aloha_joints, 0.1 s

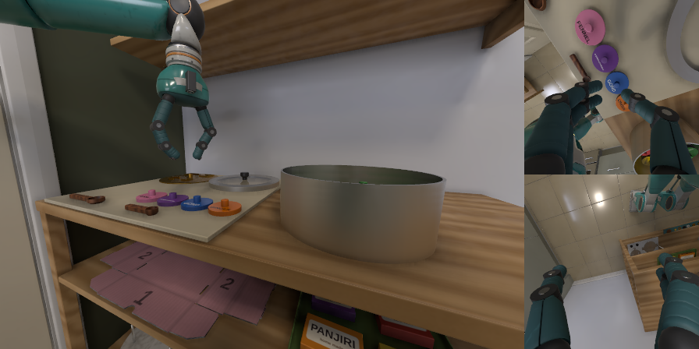R joints 128 128 -57 135 134 -111 -44, 247 -363 221, 0 1 -100, 0 100 1, 126, tips 0 -75 146, 12 74 147, -12 74 147. L joints 106 113 -64 126 -67 93 25, 366 367 114, -5 1 -100, 96 -28 -5, 26, tips 0 22 146, 12 -21 147, -12 -21 147. Torso joints 359. Base. Head 34 9. Camera 168 52 120, 82 56 -15, 57 -83 0
[1.845, 1.966, -1.116, 2.204, -1.175, 1.629, 0.433, 0.21, 0.000, 0.022, 0.146, 0.012, -0.021, 0.147, -0.012, -0.021, 0.147, 2.237, 2.239, -0.990, 2.355, 2.332, -1.942, -0.773, 1.00, 0.000, -0.075, 0.146, 0.012, 0.074, 0.147, -0.012, 0.074, 0.147, 0.359, 0.000, 0.000, 0.000, 0.601, 0.150]

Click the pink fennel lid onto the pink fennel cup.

[1.793, 2.093, -1.144, 2.147, -1.186, 1.605, 0.299, 0.22, 0.000, 0.023, 0.146, 0.012, -0.022, 0.147, -0.012, -0.022, 0.147, 2.236, 2.238, -0.990, 2.355, 2.331, -1.943, -0.772, 1.00, 0.000, -0.075, 0.146, 0.012, 0.074, 0.147, -0.012, 0.074, 0.147, 0.359, 0.000, 0.000, 0.000, 0.600, 0.150]
